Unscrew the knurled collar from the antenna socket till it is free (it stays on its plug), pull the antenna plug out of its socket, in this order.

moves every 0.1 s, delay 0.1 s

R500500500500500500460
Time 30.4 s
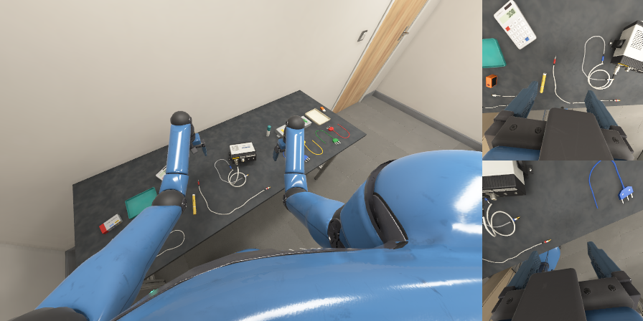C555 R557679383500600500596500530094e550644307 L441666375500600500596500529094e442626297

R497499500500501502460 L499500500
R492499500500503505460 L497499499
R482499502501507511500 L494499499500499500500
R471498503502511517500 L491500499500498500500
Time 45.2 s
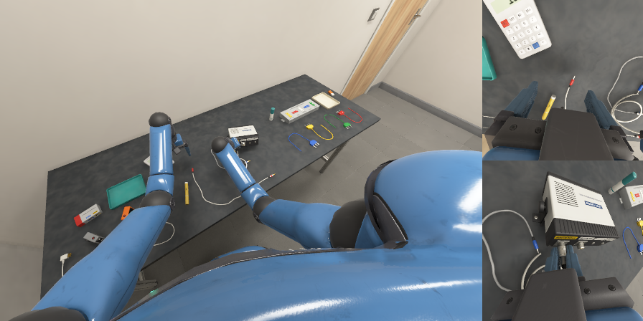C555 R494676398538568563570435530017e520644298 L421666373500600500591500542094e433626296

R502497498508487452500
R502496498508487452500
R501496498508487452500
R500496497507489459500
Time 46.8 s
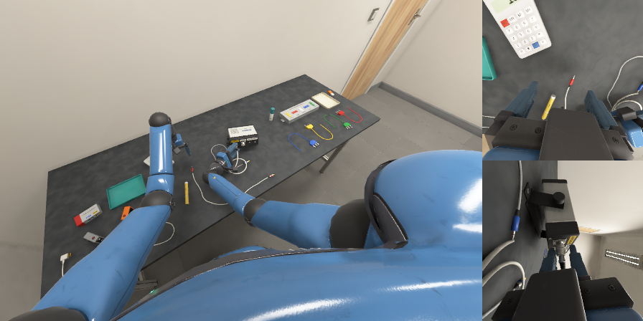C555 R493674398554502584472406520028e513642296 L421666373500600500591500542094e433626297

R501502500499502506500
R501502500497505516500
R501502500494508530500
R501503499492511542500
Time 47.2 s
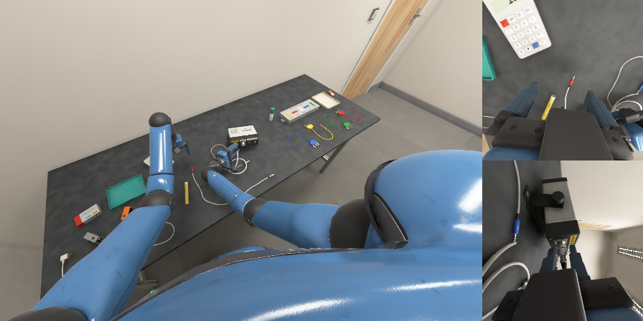C555 R494675398557515581490403524028e513642296 L421666373500600500591500542094e433626296

R500503498491513547500
R498502499491513548500
R498502500491513548500
R498503500490513548500
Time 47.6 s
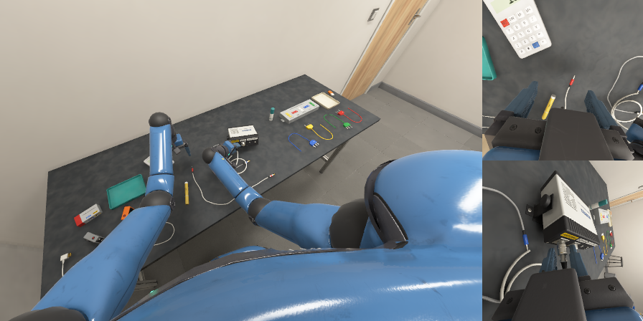C555 R493675398543562565561427530028e518643297 L421666373500600500591500542094e433626296

R497503499490512549500
R497501499491513549500
R497500500491513548500
R497501500491513548500
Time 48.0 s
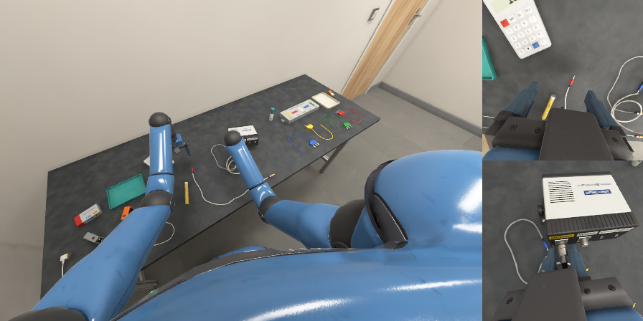C555 R492676397490586549599502517028e530646298 L421666373500600500591500542094e433626296

R497500500491513549500
R497500500491513549500
R497499500491512549500
R498499500491512548500
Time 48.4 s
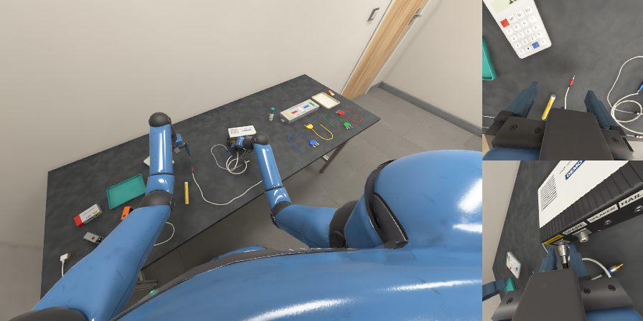C555 R490675397439565546571570494028e541650293 L421666373500600500591500542094e433626296

R499499500491512546500
R499499500492512544500
R500499501492512541500
R501499501493510536500
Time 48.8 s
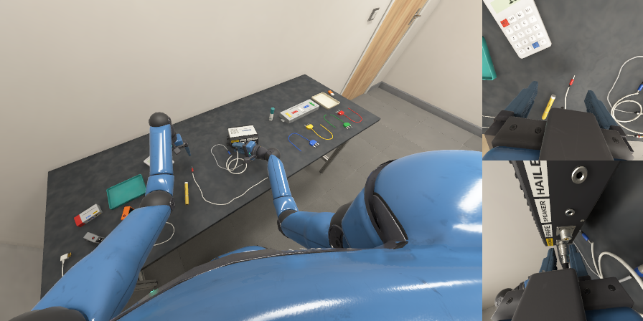C555 R490674398419527552517596477028e544652288 L421666373500600500591500542094e433626296

R501500500495508526500
R501500500497505516472
R500500500499502507500
hold
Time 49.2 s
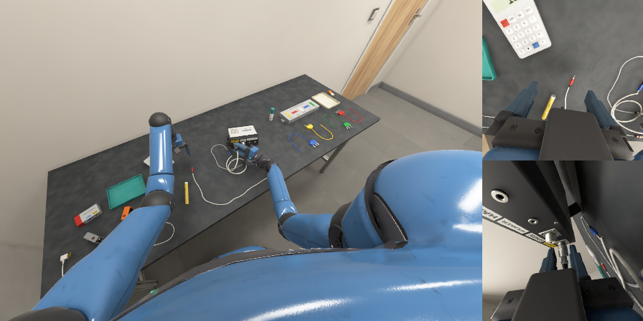C555 R490674398420502559481594471028e544652286 L421666373500600500591500542094e433626296

hold
hold
hold
hold
R500499500501499496500
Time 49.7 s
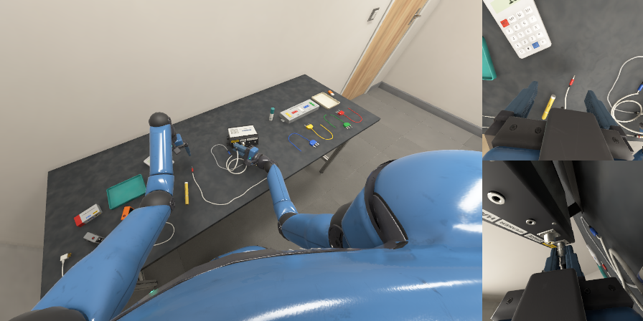C555 R490674398420502559481594471017e544652286 L421666373500600500591500542094e433626296

R499500499503497489500
R499500499505493478500
R499501499506490468500
R500502499508489461500
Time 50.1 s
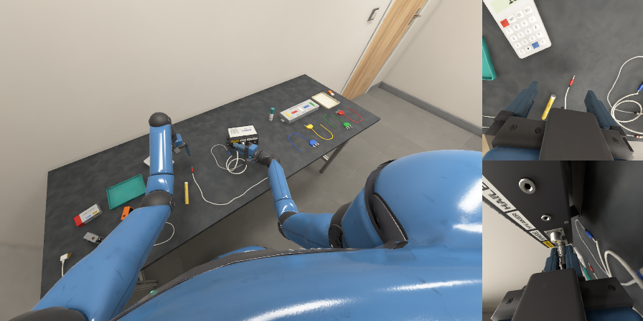C555 R490675398418521553508596475017e544652287 L421666373500600500591500542094e433626296

R500502498509489458500
R500502498509488456500
R501502498509487454500
R502502498509486453500
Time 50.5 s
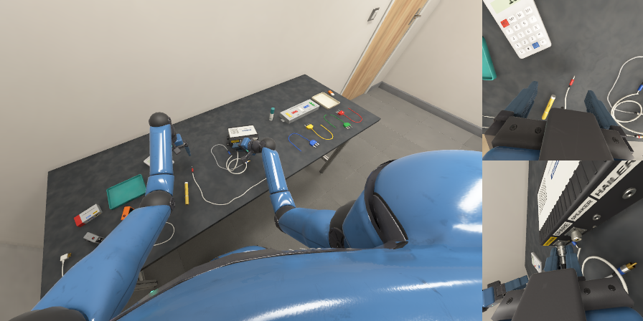C555 R491676397444569546577564496017e540649294 L421666373500600500591500542094e433626296

R502501499509486453500
R502501499509486452500
R503500499509486452500
R503499498508487453500
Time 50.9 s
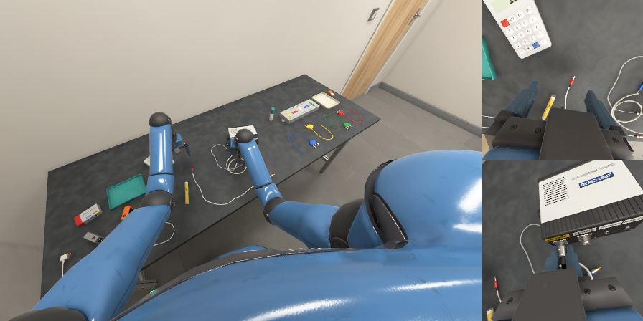C555 R492676398495586550598494519017e529646298 L421666373500600500591500542094e433626296

R503499498508487453500
R503498498508487452500
R503497498508487452500
R502497498508487452500
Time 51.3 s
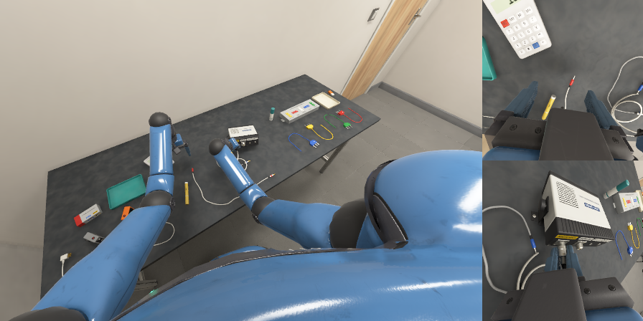C555 R494676398537569563570435530017e521644298 L421666373500600500591500542094e433626296

R502496498508487451500
R501496498508487451500
R501496498508487454500
R500496497506490466500
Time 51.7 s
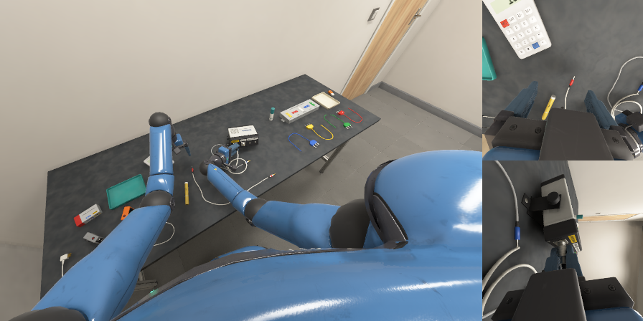C555 R494675398558521579500403526017e515642296 L421666373500600500591500542094e433626296

R500497497503495479500
R500498497502498490500
hold
R500498497500500499500
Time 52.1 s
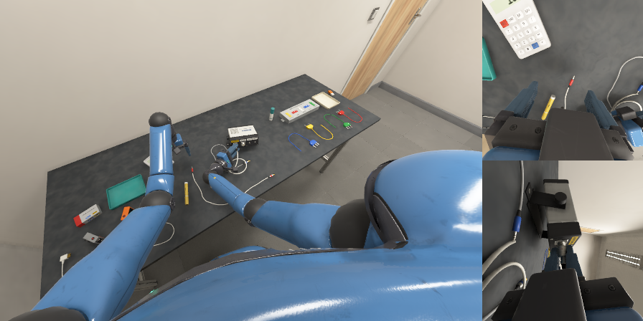C555 R494674398554502584472406520017e513642295 L421666373500600500591500542094e433626296

hold
hold
R500498497501500500511
hold
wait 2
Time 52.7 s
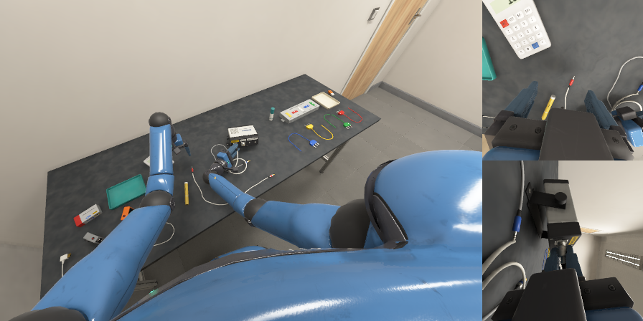C555 R494674398554502584472406520021e514642295 L421666373500600500591500542094e433626296

R500501498499501501500
R501502500498502506500
R501502501497504515500
R502503500495508530500
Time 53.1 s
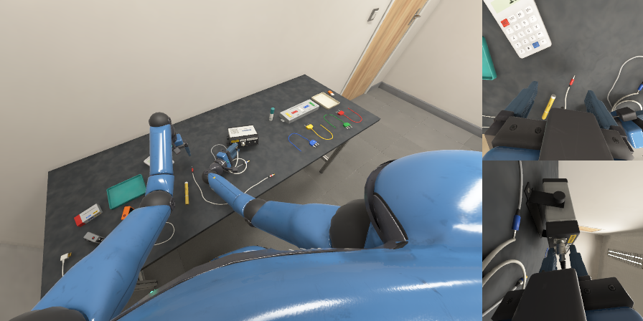C555 R494674398555505583476405521028e514642296 L421666373500600500591500542094e433626296

R501502499492512542500
R499502498491513547500
R498503499491513548500
R498503500491513549500
